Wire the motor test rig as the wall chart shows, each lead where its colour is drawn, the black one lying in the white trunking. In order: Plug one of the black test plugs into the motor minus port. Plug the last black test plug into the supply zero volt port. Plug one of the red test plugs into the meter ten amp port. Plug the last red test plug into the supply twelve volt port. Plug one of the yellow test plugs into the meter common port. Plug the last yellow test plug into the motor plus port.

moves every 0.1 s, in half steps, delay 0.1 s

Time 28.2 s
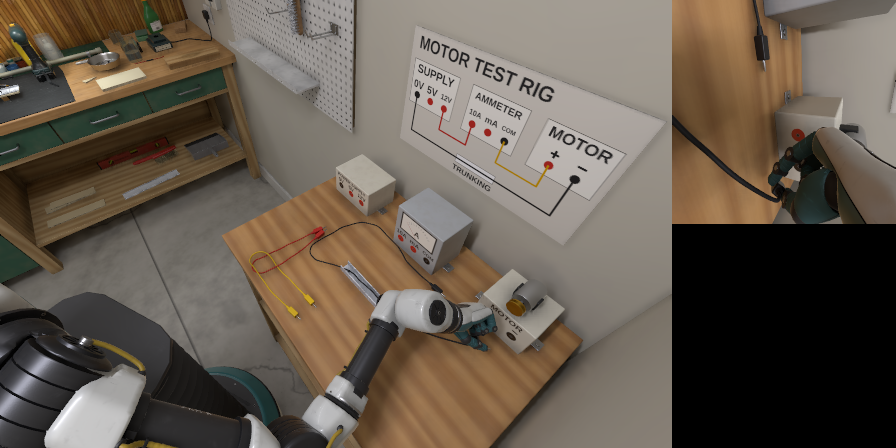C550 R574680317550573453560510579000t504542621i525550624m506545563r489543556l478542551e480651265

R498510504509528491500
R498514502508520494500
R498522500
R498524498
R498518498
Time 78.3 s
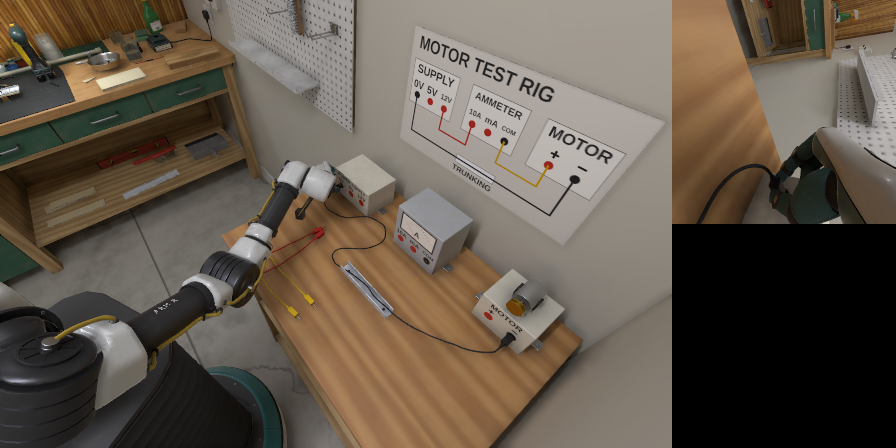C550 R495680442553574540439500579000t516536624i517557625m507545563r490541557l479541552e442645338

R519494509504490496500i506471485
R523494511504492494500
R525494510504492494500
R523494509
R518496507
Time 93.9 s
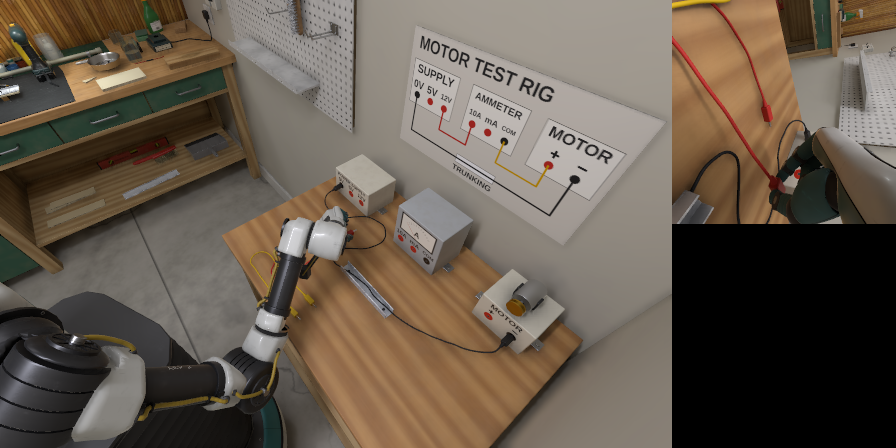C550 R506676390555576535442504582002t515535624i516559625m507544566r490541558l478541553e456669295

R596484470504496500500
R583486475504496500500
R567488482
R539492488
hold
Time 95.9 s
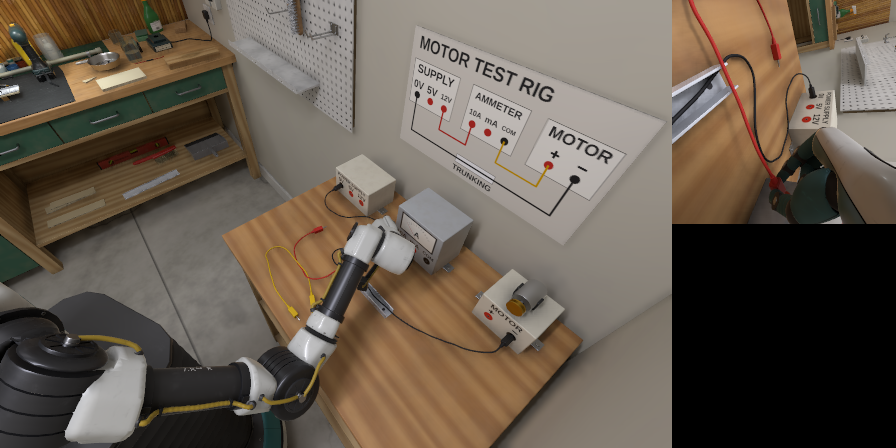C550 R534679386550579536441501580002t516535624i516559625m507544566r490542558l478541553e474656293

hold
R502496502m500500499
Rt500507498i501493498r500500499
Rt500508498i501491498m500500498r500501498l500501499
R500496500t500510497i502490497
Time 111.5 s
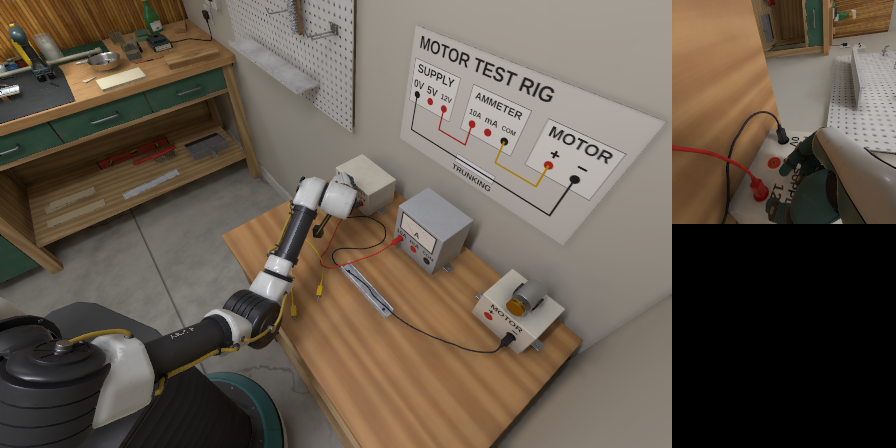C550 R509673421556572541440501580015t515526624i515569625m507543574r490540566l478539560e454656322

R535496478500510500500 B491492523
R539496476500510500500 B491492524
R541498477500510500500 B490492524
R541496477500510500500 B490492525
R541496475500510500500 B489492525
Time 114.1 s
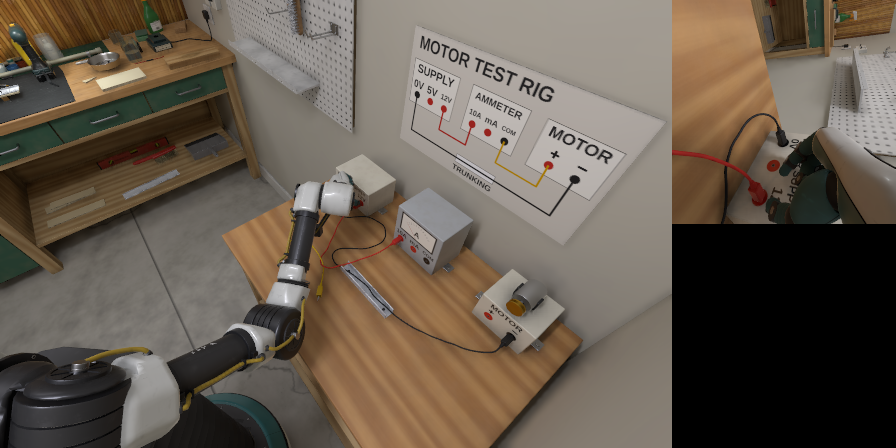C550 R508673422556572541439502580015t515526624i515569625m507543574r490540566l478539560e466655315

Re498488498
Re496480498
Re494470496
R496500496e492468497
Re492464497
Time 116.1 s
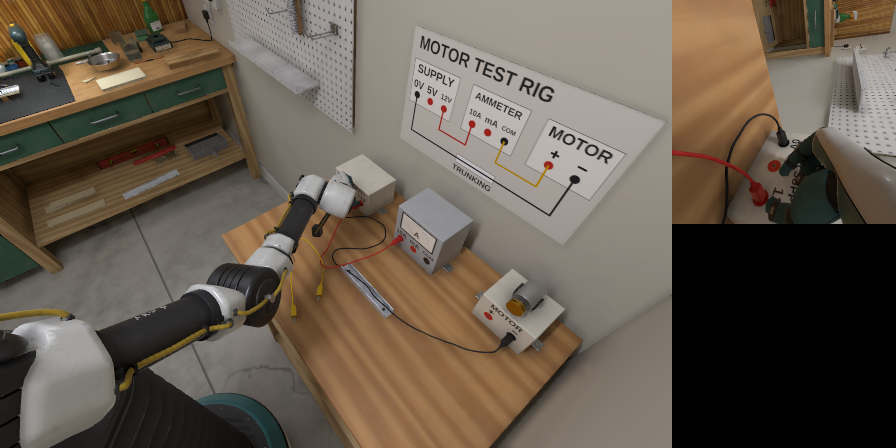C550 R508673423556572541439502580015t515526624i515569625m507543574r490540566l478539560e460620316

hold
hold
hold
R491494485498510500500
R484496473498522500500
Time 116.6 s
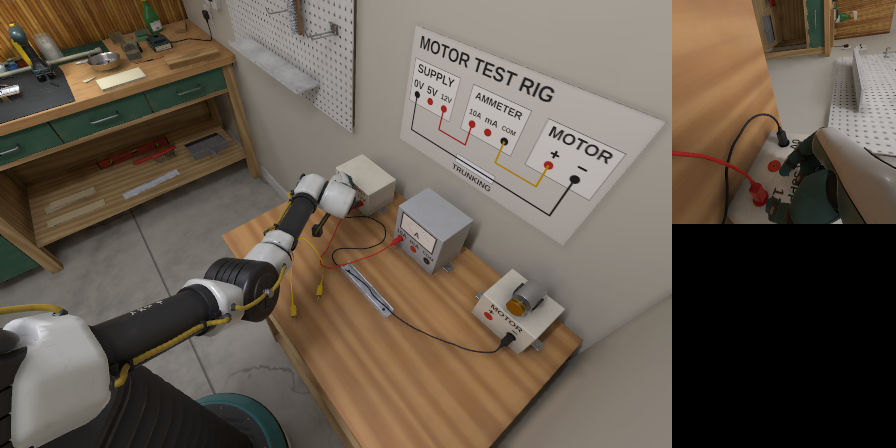C550 R508673423556572541439502580015t515526624i515569625m507543574r490540566l478539560e459617317

R475500459498532502500
R473498456498538502500
R475498451496542502500
R475498453496544502500
R479498455496544500500
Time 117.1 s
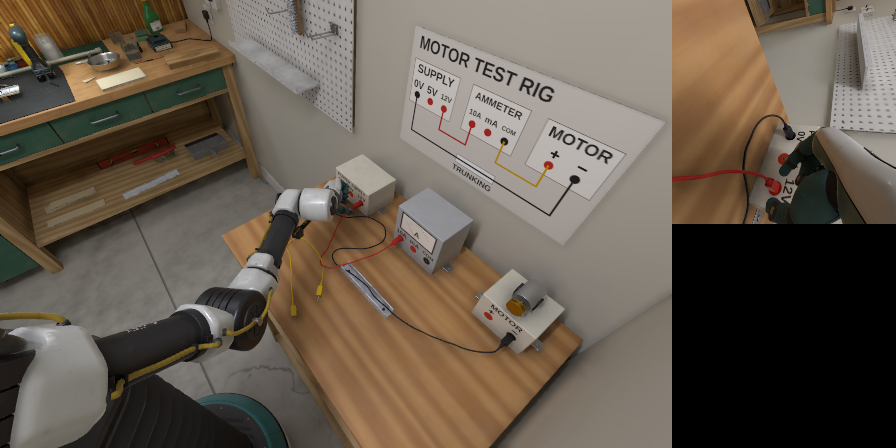C550 R504674414562574525460503592015t515526624i515569625m507543574r490540566l478539560e453628308

R479498457498544502500
R483498459498542502500
R485498459498542502500
R487498459498542502500
R488498461498544502500
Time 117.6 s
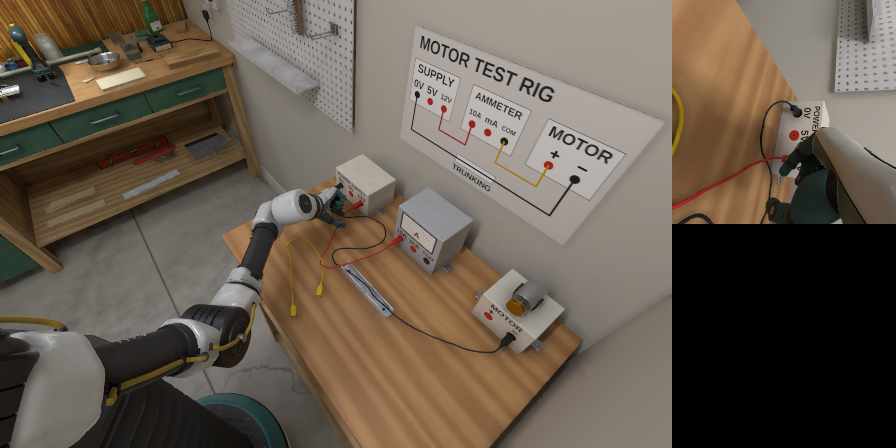C550 R500674403565576500494504600015t515526624i515569625m507543574r490540566l478539560e446633304

R488498461498544502500
R488498461496542504500
R490498461496542504500
R488498461498542504500
R487498459498542502500
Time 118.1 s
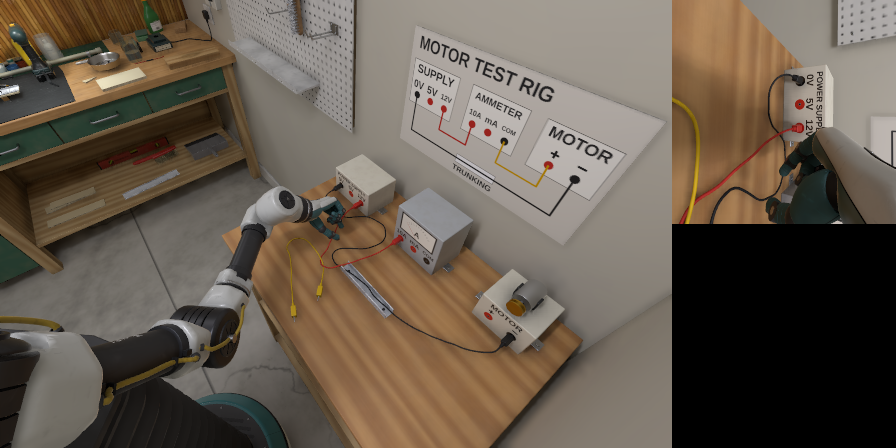C550 R498675394560577479525506597015t515526624i515569625m507543574r490540566l478539560e442634304

R487496459498542502500
R487494457498542504500
R485496457500542504500
R485496455500542504500
R485496455500542504500
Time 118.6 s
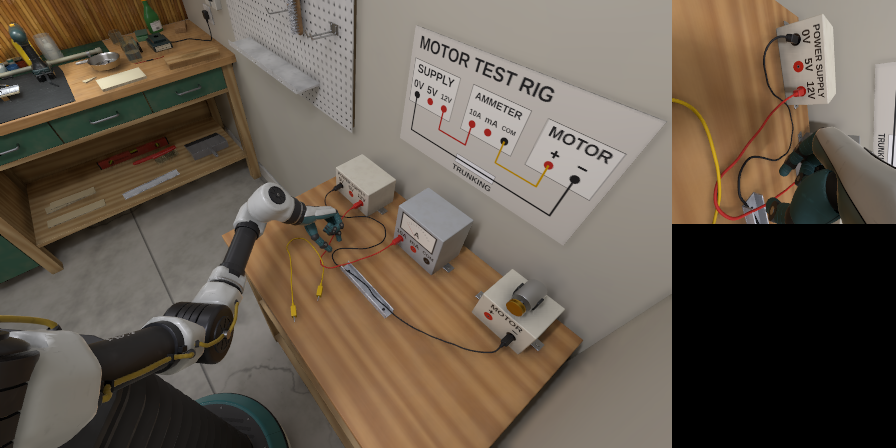C550 R494675382545579459559508580015t515526624i515569625m507543574r490540566l478539560e439633306

R487494457500542504500
R487496455500542504500
R487500455500542504500
R485502455500542504500
R487504453500544504500
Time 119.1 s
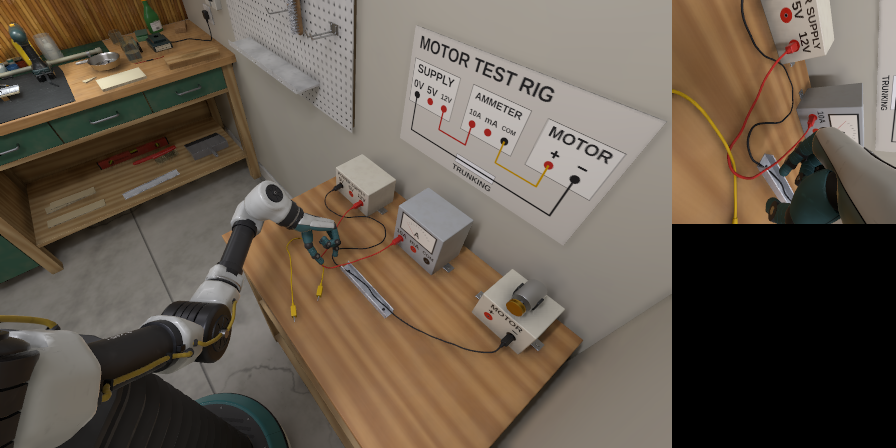C550 R491675372526581447582510556015t515526624i515569625m507543574r490540566l478539560e438633306

R487504453500542504500
R487506453500542504500
R487508455502540504500
R490508461502536502500
R490504469502528502500
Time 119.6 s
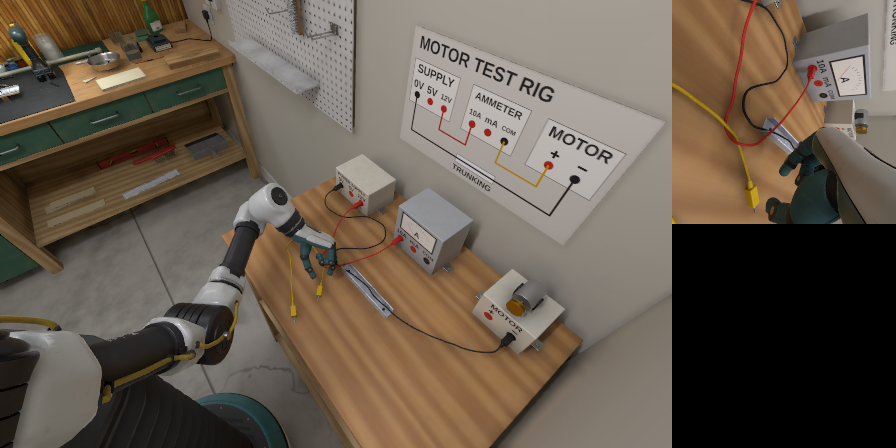C550 R487678361504582443596513525015t515526624i515569625m507543574r490540566l478539560e439634305

R493500482500516502500
hold
hold
hold
R498510500
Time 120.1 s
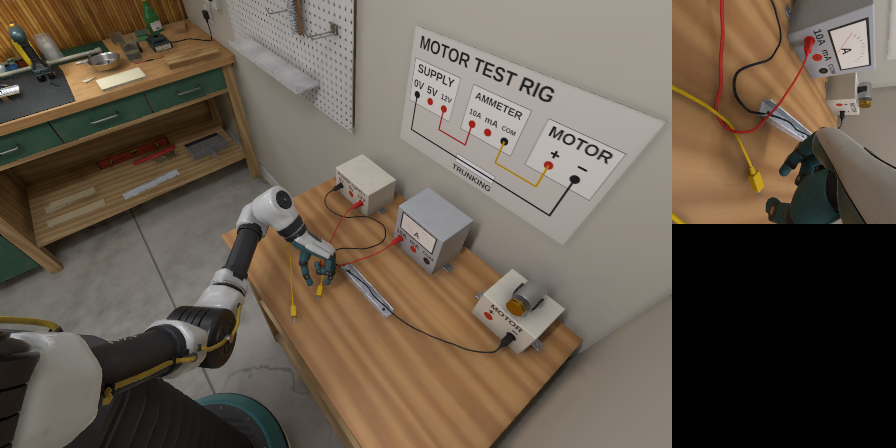C550 R486679357495582443598514512015t515526624i515569625m507543574r490540566l478539560e440634304

R498524500
R498532500
R498528500
R498524500
R498522498
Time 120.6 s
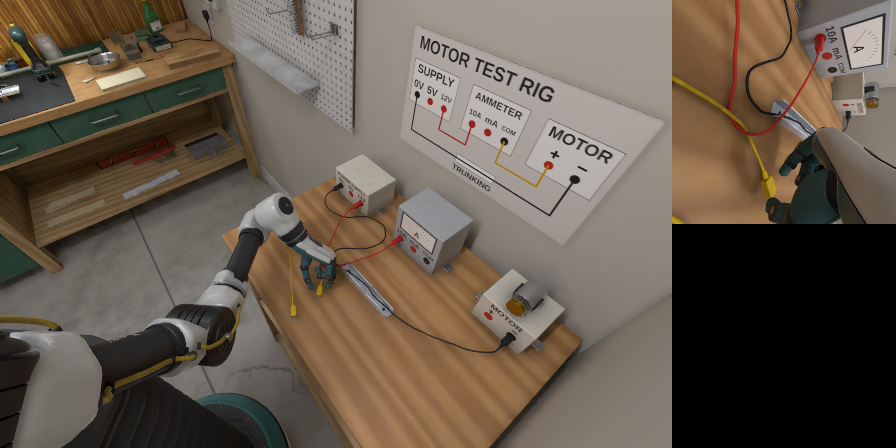C550 R486684357495582443598514512015t515526624i515569625m507543574r490540566l478539560e440634305

R498512498
R498504498
hold
Rt499504500i500496500
hold
Rt500504500i501495500
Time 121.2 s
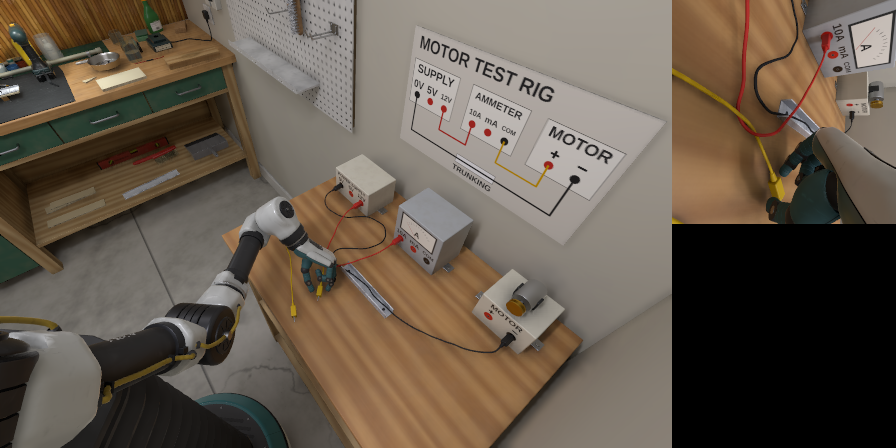C550 R486687357496582443598514512013t515527624i515568625m507543574r490540566l478539560e440633305

Rt500503500i500495500
Rt500503500i500495500
Rt500503500i501495500
Rt500503500i501494500
Rt500503500i501494500
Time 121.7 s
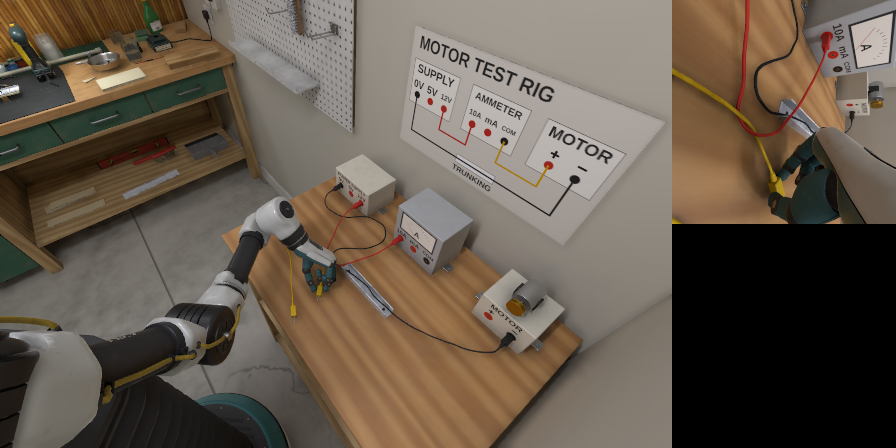C550 R486687357496582443598514512006t515532624i515562626m507543574r490540566l478539560e440633305

Rt500503500i501494500
Rt500502500i500496499
Rt501507498i502491497m500500498r500500499l501501499
Rt501513496i502487495m500500497r500500497l501501497
Rt502514495i503486495m500500497
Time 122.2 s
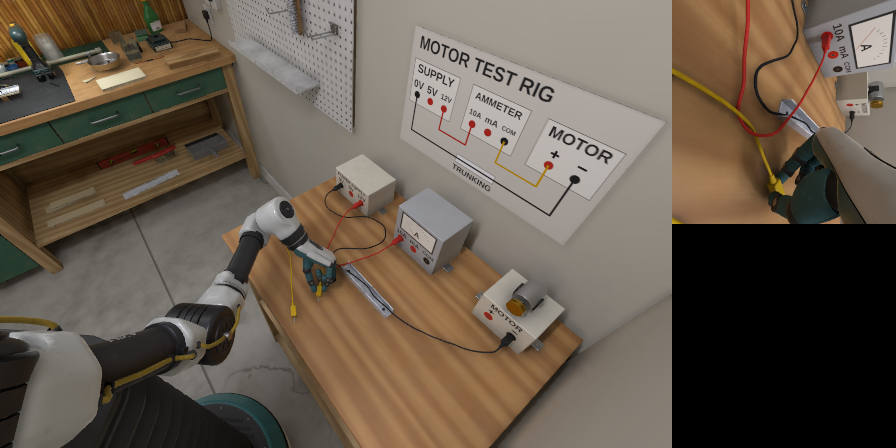C550 R486687357496582443598514512003t515533625i516558626m507543574r490540565l478539559e440633305

Rt502515495i503485495m500500497r500500497l501500497
R498486498t502513496i502487496m500500497r500500497l501500498
R498466498t502514496i502485495m500500497l500500498
R498450500t502512496i501487495m500500497r500500497l500500498
R500444500t502508498i501492497m500500497l500500498
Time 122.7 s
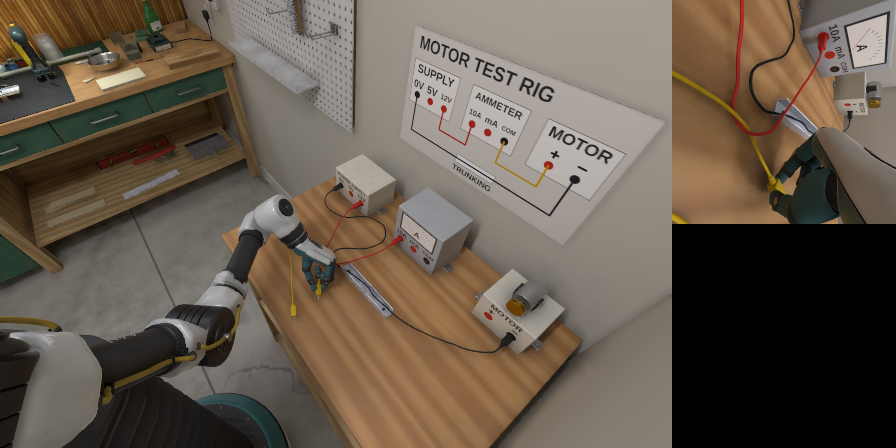C550 R486684357496582443598514513001t514534624i517557626m507543568r490540561l479540555e440634305

R498454498t502507499i500494498m500500497r500501497l500501498
Rm500501498
Rt502507498l500501499
R500496498r500502500
hold
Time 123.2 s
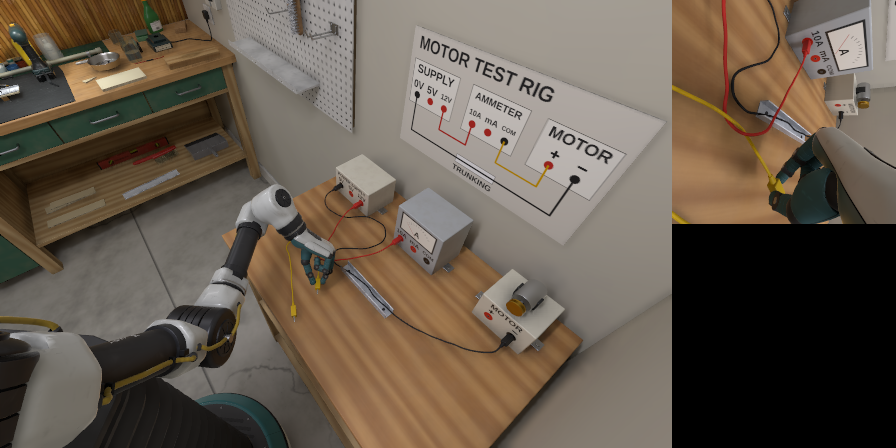C550 R485678357496582443598514513002t515534625i516558626m507544565r490541558l478541553e440634304

hold
hold
R506494502500490498500
R516492503500478498500
R528490502498468496500
R532490502498462496500
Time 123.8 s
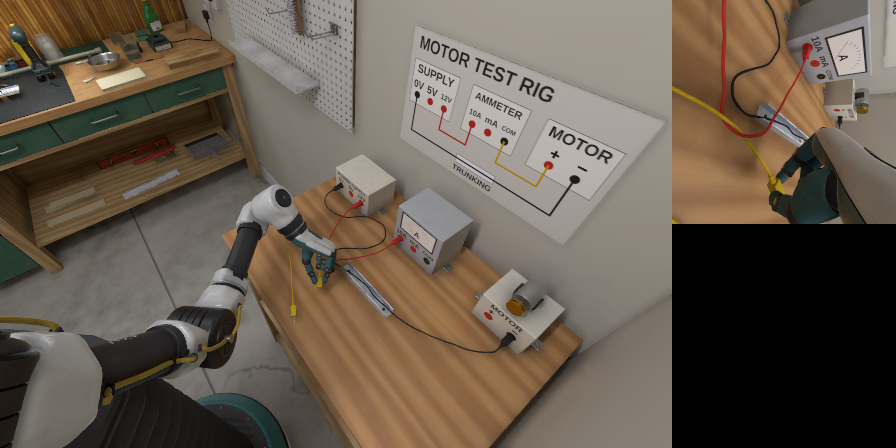C550 R487677358499582443597513518002t515534624i516558626m507544565r490543558l478541552e441634304

R536490502498458496500
R534490502500458496500t502508498i501492498
R534490502500458496500t502509497i501491497m500500499r500500499
R534492502500458496500t503511497i502489496l500501499
R534494502500458496500t503512496i502488495m500500498r500500498
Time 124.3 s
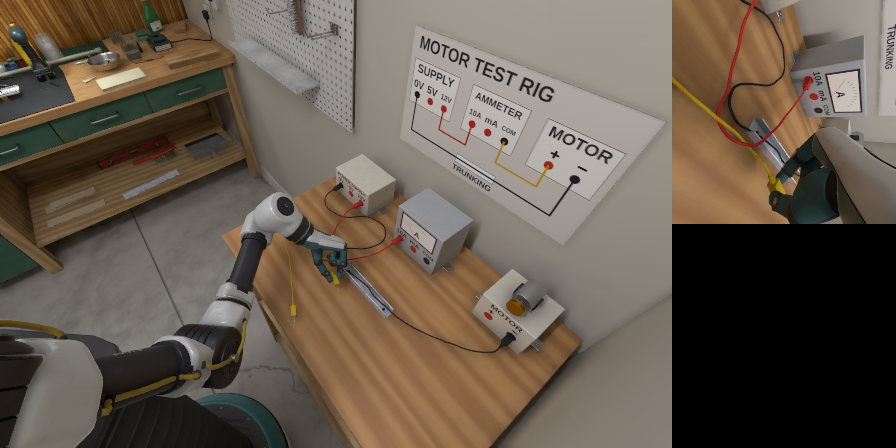C550 R496676358518581444588511545002t515534624i516558626m507544565r490543558l478541552e444637296

R536496502500458496500t503514496i502487496
R536496502502458496500t502515495i502486495
R536496502502458496500m500501499r500501499
R536496500502458496500
R536496500502458496500
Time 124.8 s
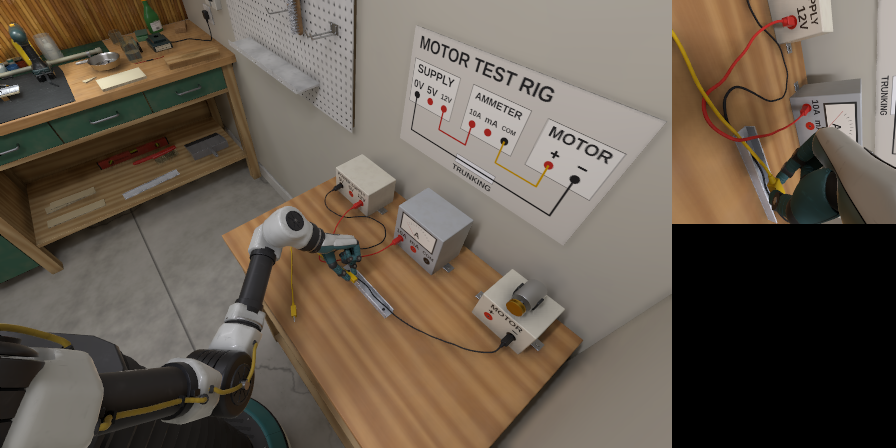C550 R506675360540580455565509575001t515534624i516557626m507545563r490543556l478542551e450640287

R536496500502458496500
R536496500502458496500
R538496500502458496500
R538494500502460496500
R538494500504458496500
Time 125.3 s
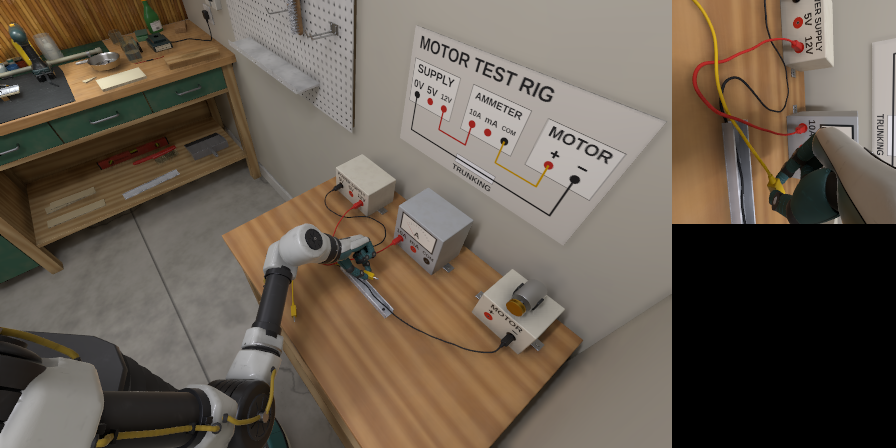C550 R516675361555579473536507593002t515535624i516557626m507545562r490543556l478542551e460639275

R538494502504458498500
R538494500504458498500
R538492500502458498500
R538494500502458496500
R538494502504458498500
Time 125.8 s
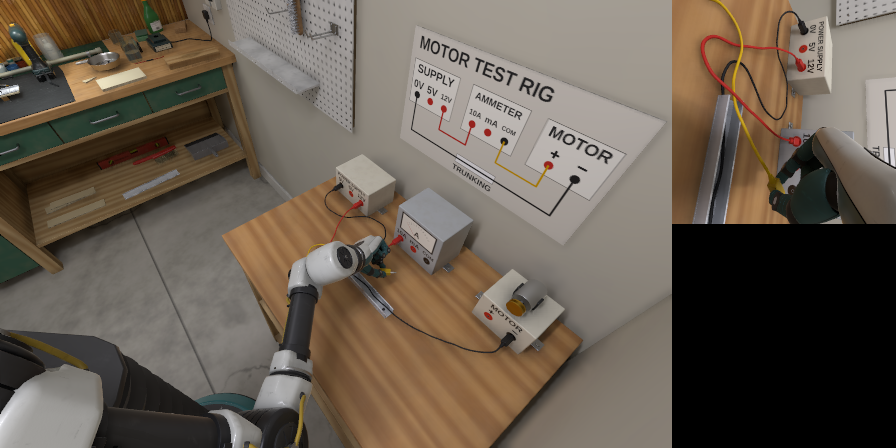C550 R526674362563577495503504600002t515535624i516557626m507545562r490543556l478542551e474633264

R540494500504458498500
R540494500504458498500
R540494500504458498500
R540492500504460500500t503512496i502488496
R538492500504462500500t503514495i502487495
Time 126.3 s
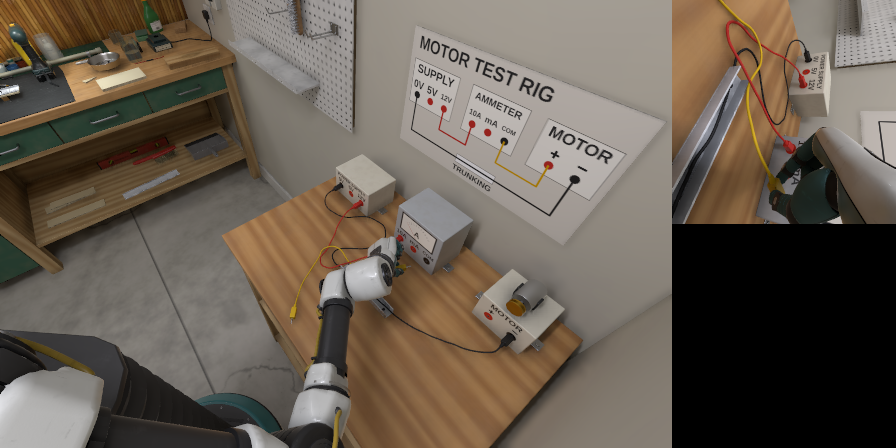C550 R535674363563576519469502595002t515535624i516557626m507545562r490543556l478542551e487622258

R536494500502464500500t503513496i502488496
R530494500502468498500t503511497i502490497l501500499
R526494500502472500500t502512496i502488496
R516494501502480500500t502511497i502489496
R506494502t501509497i501490496
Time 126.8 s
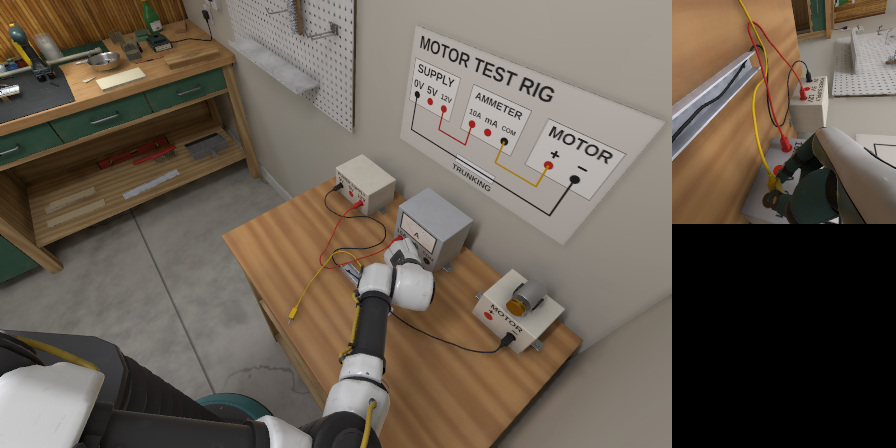C550 R543673363557574536446501584002t516535624i516558626m507545562r490543556l478542551e496611259

R498494500500496500500t502508498i501492497
Rt502507498i501493498m500499501r499500501l500500501
R496496498m500499502r500499502
Rt501507498i501493498l500499502
hold
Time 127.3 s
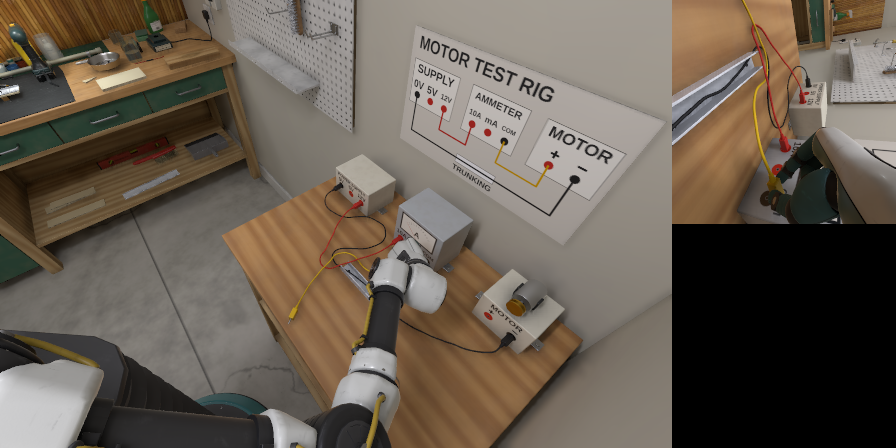C550 R545673364554574540440500580002t516534624i516558626m507545563r490543556l478542551e498609260

R496498500
R494498502
hold
hold
hold
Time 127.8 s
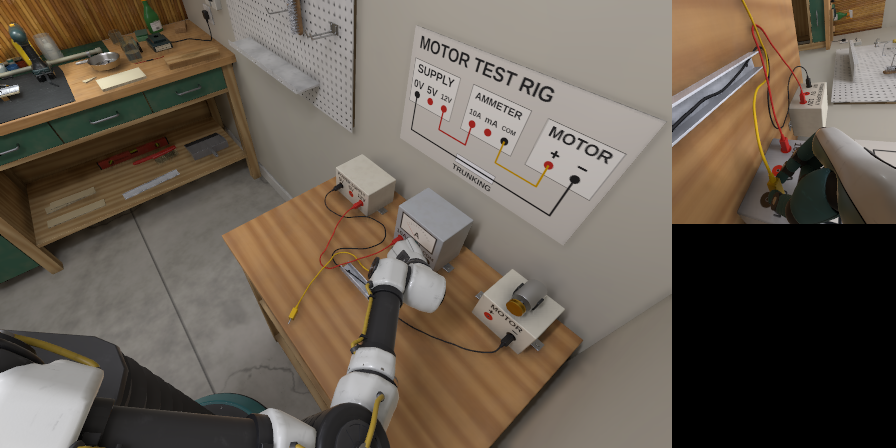C550 R545673364554574540440500580002t516534624i516558626m507544564r490542557l478541553e497610260

R500504498496492504500
R502512500493482508500
R506516502493476512500
R506518506493476512500t500508498i501491497
R506514506493480510500t501510497i502490496l501501499
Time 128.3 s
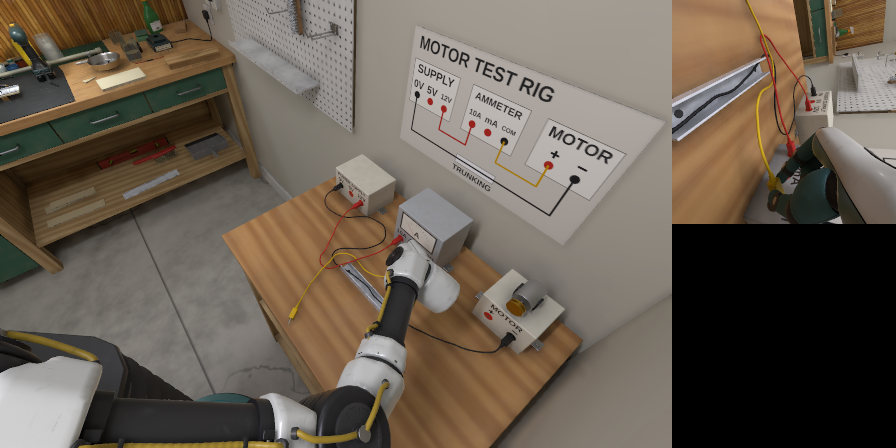C550 R546676364545579542432500573002t516534624i516558626m507544564r490542557l478541553e497609266

R502510506493482508500t500508498i501491498m500500499r499501499
R504504504494488506500t501510497i501491497
R504500504t501507498i501493498
R508498505m500500501
R508496507r500499501l500499501
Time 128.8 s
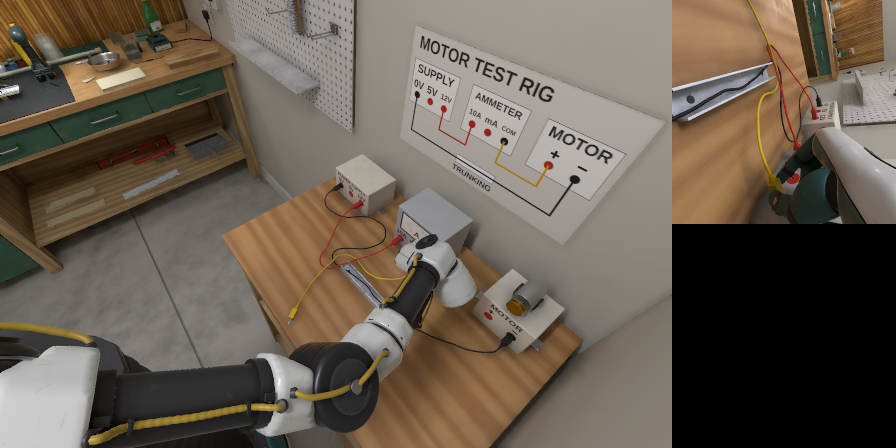C550 R547679366536583544425498566002t515534624i516558626m507544563r490543557l479542552e495609280

R508496507
R508494507
hold
Rt499508498i501490497r500500499
Rt499510497i502489496m500500499r500501499l500501499
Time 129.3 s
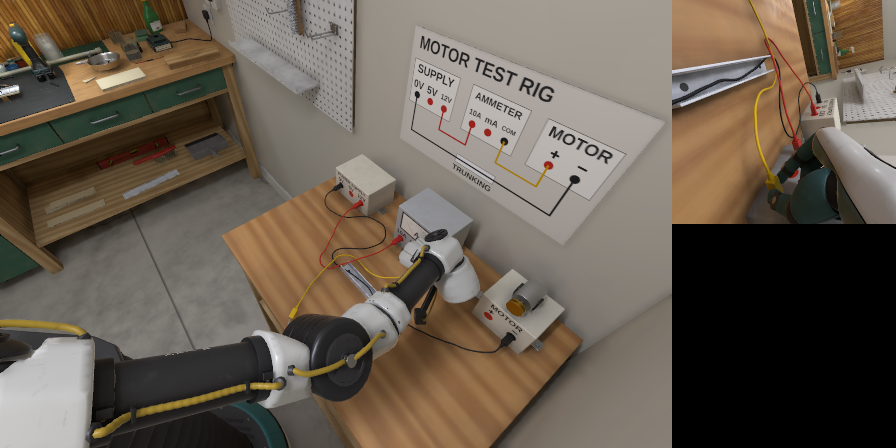C550 R550679368536583543425498566002t517535624i516558626m507544564r490542558l478541553e494607288

Rt499511497i502488496
Rt499512496i503486495r500501499
R500494500502498496500t500521492i504478491
R502494502503496492500t501530486i506470484
R506494506505494486500t501530486i506469484
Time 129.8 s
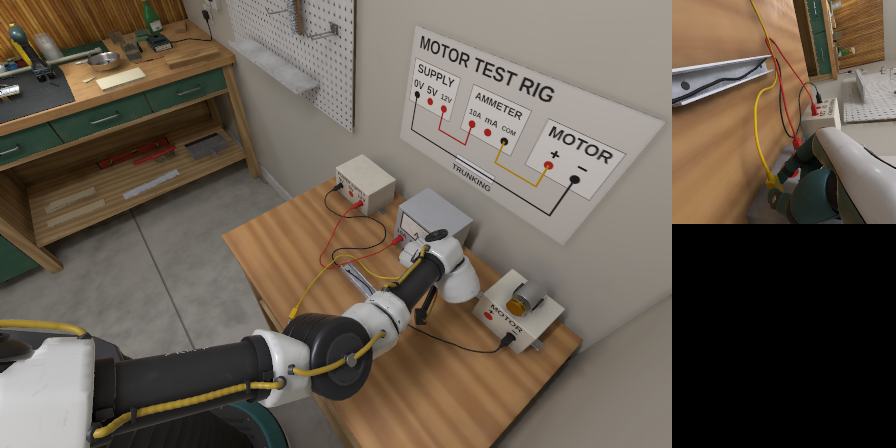C550 R550679368536583544424499565001t517535624i516558626m507544564r490543557l478542552e494607288

R508494505505496484500
R508494507505496484500
R510494507507496482500r500500499l501500499
R515494509507494482500
R517494509507496484500
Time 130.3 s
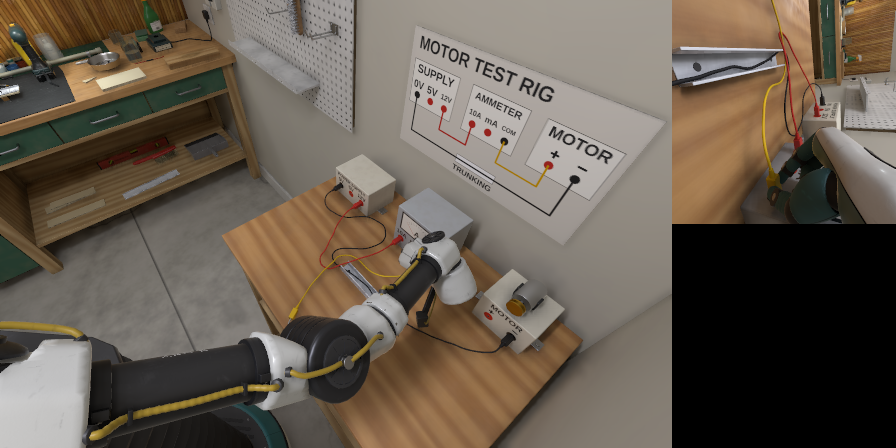C550 R551679369543576549421505562000t520537623i516558626m507544563r490543556l478542551e493608288

R515494509505496488500t497528487i506468483m500501499
hold
R506494502502500494500t499527487
R498494498
R494494494t499514495i503482494
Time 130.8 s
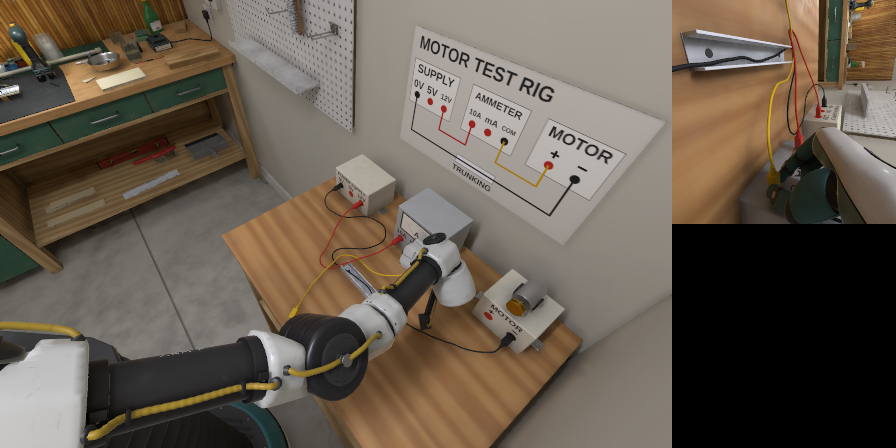C550 R553679369546572552420508559000t521539623i516559626m507545563r490543556l478542551e493608289

R494494494t499500500i500500501
Rt500498500i500502500
Rt500496500i499503499
Rt498493500i499505498m500499503r500499502l500499501
Rt497492501i499505498r500497503l500498505
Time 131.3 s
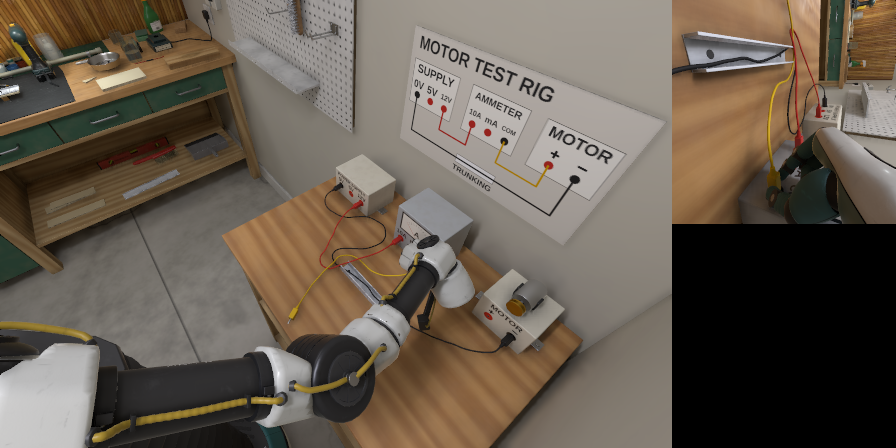C550 R553679369547571552420509560004t521535623i516563626m507545563r490543556l478542551e494610282

Rt496495501i499503499m499499507r500498506l500499504
Rt497497501i499500500m499499504r500499504l501498504
R494488496t498496501i500502501m499501504l501499504
R488474493t498496500m500501504r500500502l501499504
R483464491i500501500r500500502
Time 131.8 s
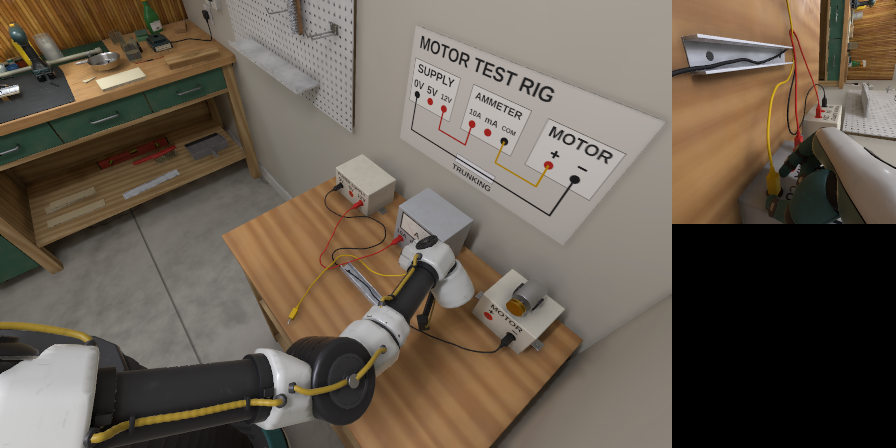C550 R552678369547571552420509560012t517528624i515567625m506544569r490540561l479539556e494610282

R481460489r500500502
R486468493m500500502r500500502l500500501
Rr500500502
R496492498r500500502
Rm500499501
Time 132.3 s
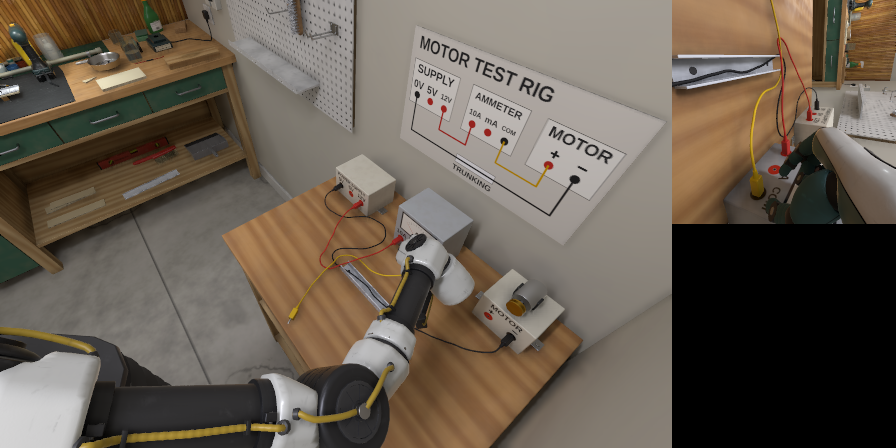C550 R550672367547571552421509560016t515525624i515569625m506544573r490540565l479539559e498608272

hold
R496496500
R492496504 B499499499
R489496511 B497498498
R485496517500498500500 B496497496
R481494523 B494496495
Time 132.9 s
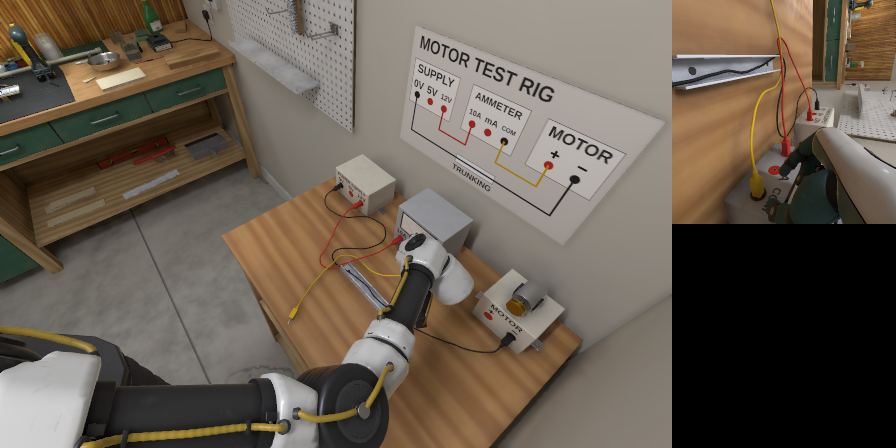C550 R549672368547571552421509560016t515525624i515569625m506543574r490540566l479539560e497609272

R476494532502496500500 B492495493
R470496540 B490494492
R469496544500496500500 B489492491
R465496550500496500500 B488492490
R463494554500496500500 B488491489
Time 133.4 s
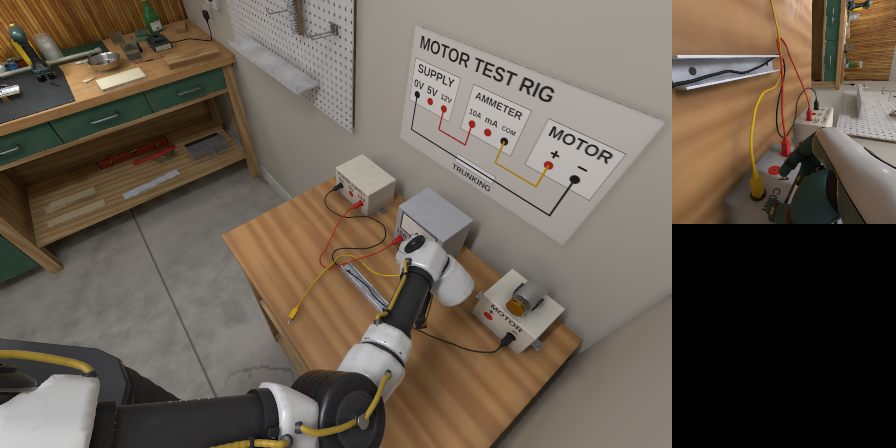C550 R549672367547571552420509560016t515525624i515569625m506543574r490540566l479539560e497612271

R459494557500496498500 B487491488
R458494559500494498500 B486490488
R458496559500494500500 B486491488
R460494559500494500500 B486491488
R461496556500496500500 B487491488
